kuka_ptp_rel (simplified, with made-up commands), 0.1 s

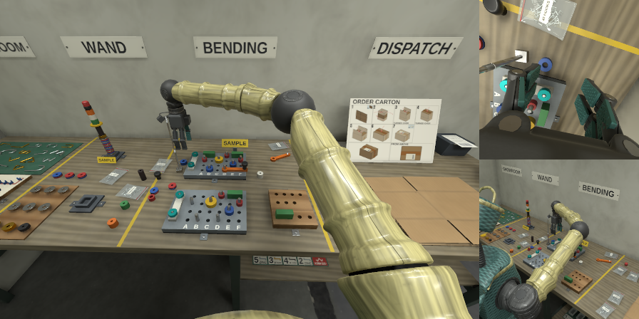R joints 105 4 75 60 -71 -86 -27, 892 138 882, 0 0 -100, 98 -18 0, 70. Torso joints 461. Base. Head -9 37. Camera 136 -12 1324, 79 -12 -60, -15 -99 0

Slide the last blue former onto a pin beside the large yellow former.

PTP_REL {A1 -0.29, A2 -0.10, A3 -0.33, A4 -0.03, A5 -0.05, A6 0.44, A7 -0.01}
